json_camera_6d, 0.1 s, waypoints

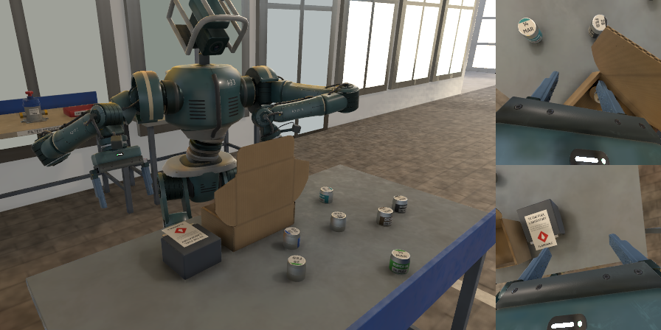R -303 80 923, 23 97 6, -77 21 -60, 110. L 133 34 1200, 41 89 18, -33 33 -89, 72. Base. Camera 596, 0 -94 -35
{"right": {"position": [-0.303, 0.080, 0.923], "rotation": [0.595, -0.094, -0.798, -0.771, 0.215, -0.600], "gripper": 0.110}, "left": {"position": [0.133, 0.034, 1.200], "rotation": [0.850, -0.309, -0.426, -0.325, 0.327, -0.887], "gripper": 0.072}, "base": [0.000, 0.000, 0.000]}

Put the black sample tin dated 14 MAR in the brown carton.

{"right": {"position": [-0.303, 0.080, 0.922], "rotation": [0.596, -0.097, -0.797, -0.768, 0.219, -0.601], "gripper": 0.110}, "left": {"position": [0.223, 0.014, 1.246], "rotation": [0.873, -0.316, -0.371, -0.259, 0.344, -0.903], "gripper": 0.072}, "base": [0.000, 0.000, 0.000]}
